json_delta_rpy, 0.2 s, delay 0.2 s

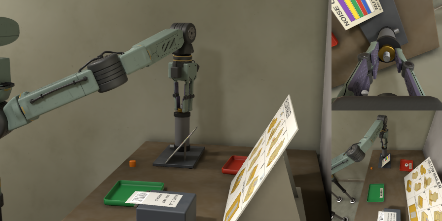R 665 438 989, 0 0 -100, -94 34 0, 29. Base. Camera 1170 -1225 1313, -32 93 -19, 95 32 0

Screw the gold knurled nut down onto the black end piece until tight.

{"arm": {"grip": 0.39}}
